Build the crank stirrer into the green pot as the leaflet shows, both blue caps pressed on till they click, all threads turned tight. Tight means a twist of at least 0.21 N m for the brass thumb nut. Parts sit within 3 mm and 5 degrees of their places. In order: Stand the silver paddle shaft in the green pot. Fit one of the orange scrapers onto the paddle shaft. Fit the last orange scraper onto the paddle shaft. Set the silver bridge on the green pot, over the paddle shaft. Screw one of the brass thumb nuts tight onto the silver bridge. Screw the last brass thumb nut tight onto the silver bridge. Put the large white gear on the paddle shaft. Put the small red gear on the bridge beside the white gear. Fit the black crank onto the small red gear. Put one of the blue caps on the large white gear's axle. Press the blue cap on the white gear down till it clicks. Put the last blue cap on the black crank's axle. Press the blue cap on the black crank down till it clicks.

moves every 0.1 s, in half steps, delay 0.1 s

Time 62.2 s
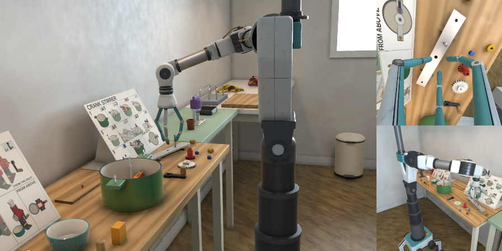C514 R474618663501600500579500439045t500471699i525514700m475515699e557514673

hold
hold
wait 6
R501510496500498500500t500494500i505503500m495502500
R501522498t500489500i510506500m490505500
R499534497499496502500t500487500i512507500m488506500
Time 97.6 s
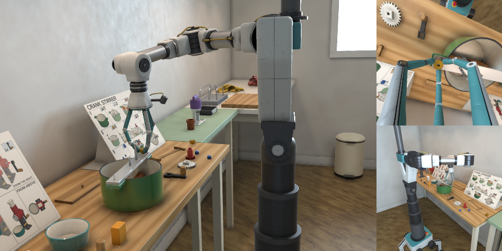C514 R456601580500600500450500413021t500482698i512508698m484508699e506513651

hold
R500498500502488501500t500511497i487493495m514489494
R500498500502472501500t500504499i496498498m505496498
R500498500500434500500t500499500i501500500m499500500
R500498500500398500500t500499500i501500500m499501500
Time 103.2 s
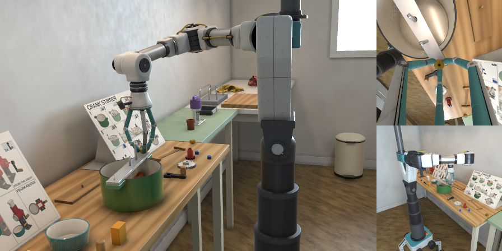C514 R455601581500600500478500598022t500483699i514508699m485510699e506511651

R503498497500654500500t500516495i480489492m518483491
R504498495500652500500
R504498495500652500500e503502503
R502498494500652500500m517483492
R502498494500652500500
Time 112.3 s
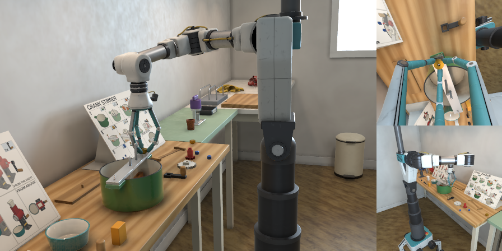C514 R456601580500600500535500406021t500482698i514507699m486510699e506513651

R499498497500644500500
R499498497500606500500e506500507
R501498498500564500500t500513496i483494494m516485492
Rt500510497i486496495m513487494
Rt500512497i484495495m515486493
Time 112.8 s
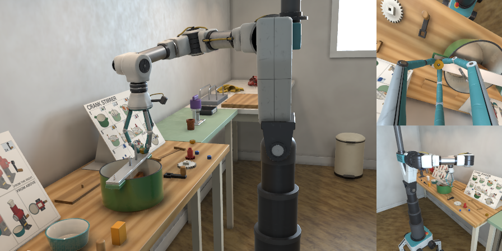C514 R456602580500600500453500412021t500482698i514507699m486510699e506513651

Rt500510497i486496495m513487494
hold
R501498498500498500500t500508498i490497497m510490496
R501498498500488500500t500503499i497499499m504497499
R501498498500472500500t500499500i501500500m500501500
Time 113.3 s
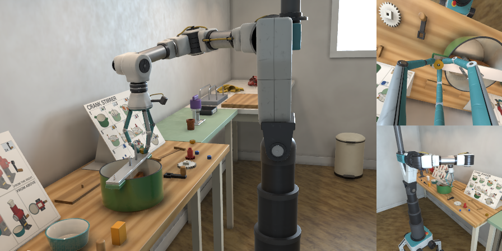C514 R456602580500600500449500414022t500481699i514508699m485509699e506513651

R501498498500434500500t500499500i501501500m499501500
R501498498500398500500t500498500i501501500m499501500
R501498498500374500500t500498500i502501500m498501500
R501498498500362500500e503494503
R503498499500358500500t500501500
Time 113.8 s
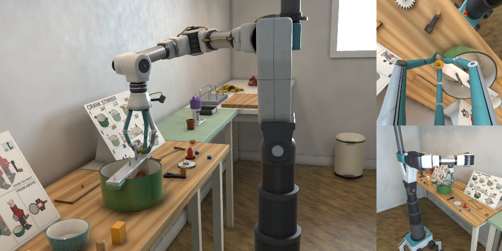C514 R456601580501600500493500400028t500479699i516510699m483511700e506513651

R503496497499356502500t500501500i502501500m498501500
R501496496499356502500
R501496496499358502500t500499500
R501498496500358500500e500494500
R501498496502358501500t500499501m500499500
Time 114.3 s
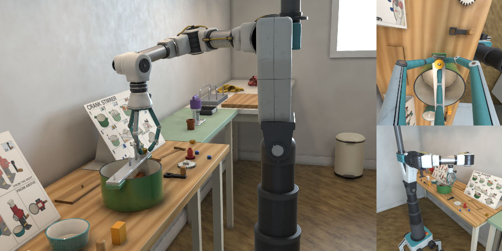C514 R456601580500600500578500437031t500479699i519511699m481512700e506513651

R501498496502356501500i501500501
R501498498500356500500i501500500
R503498499500356500500
R503498499500358500500e505498504
R501498498500358500500t500499500
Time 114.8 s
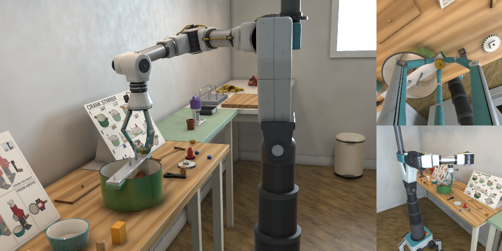C514 R456601580500600500596500529032t500478700i520511699m481511700e506512651

R501498496500356500500
R501498496500356500500e503494503
R503498497500356500500
R503496499500358500500
R503498499500358500500
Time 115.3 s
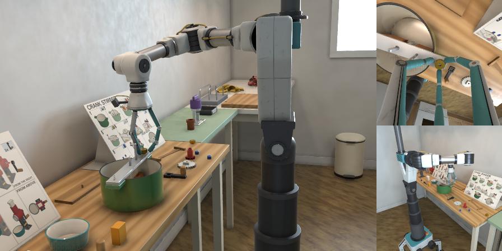C514 R456601580500600500531500595033t500477700i520511699m481511700e506511651

R501498498500356500500
R501498498500356500500e503496503
R501498496500356500500
R501496496500358500500
R501496496500358500500
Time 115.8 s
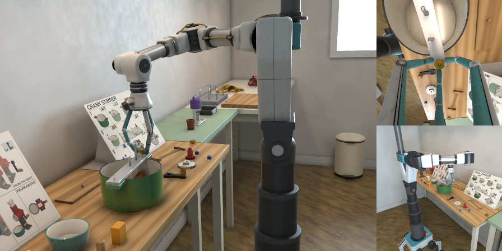C514 R456601580500600500439500579033t500477700i520511699m481511700e506510651

R501498498500356500500e502496501
R501498498500356500500
R501498498500356500500
R503498497500356500500
R503498497500364500500
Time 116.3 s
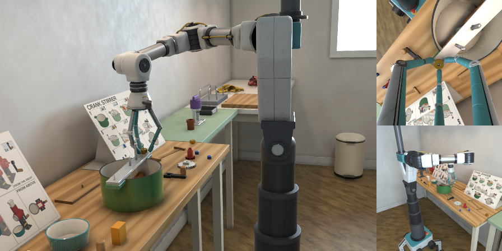C514 R455601580500600500400500494033t500477700i520511699m481511700e506510651

R501498496500400500500
R501498496500442500500
hold
hold
hold
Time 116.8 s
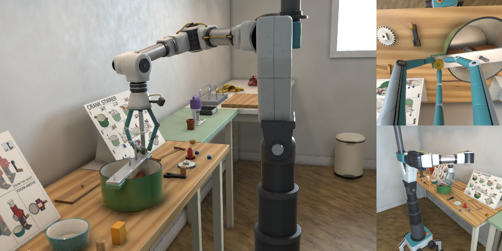C514 R456601580500600500423500437033t500477700i520511699m481511700e506510651

hold
R501498498500506500500t500504500i498499501m503498500
R501498498500514500500t500506500i496498501m505497500
R501498498500528500500t500506500i496498500m505497500
R501498498502544501500t500500499i494497500m505497500
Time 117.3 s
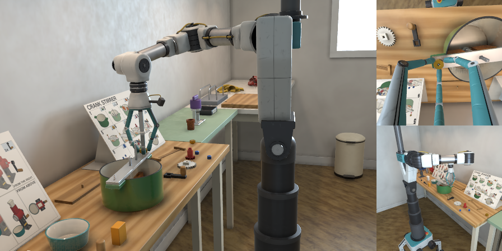C514 R456601580500600499422500438028t500480700i518510700m483510700e506510651

R501498496502572501500t500500499i494497499m501499499e500498500
R501498496500598500500t500504499i498499499m502497499
R503498497500622500500t500511498i491496497m510492496
R503498499500636500500t500515496i486494494m516488493e505502504
R503498499500644500500m516487493
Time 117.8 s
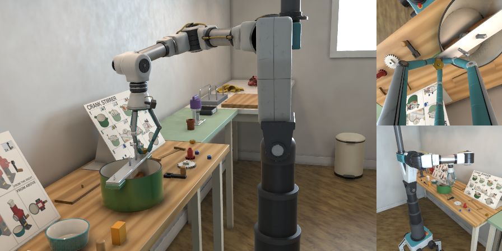C514 R455601580500600500400500492022t500482700i514507700m486511700e506510651

R501498496500648500500t500512496i486493494m515486493
R503498497500648500500e502500501
R503498497500648500500i486494495m515485493
R503498497500648500500t500512496i485493494m515484493
R503498497500650500500t500514496i482492494m517482492
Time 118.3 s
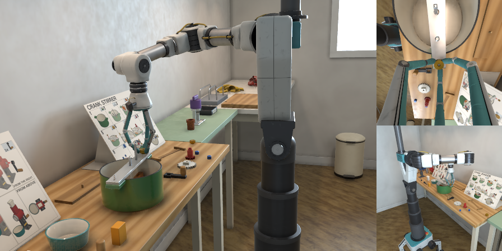C514 R455602580500600500439500579021t500483699i514508699m486511700e506510651

R503498497500650500500t500515495i480490492m519481491
R504498495500650500500t500516495i479490492m520480490e503502503
R504498495500648500500m519481491
R504498495500642500500
R504496495500604500500
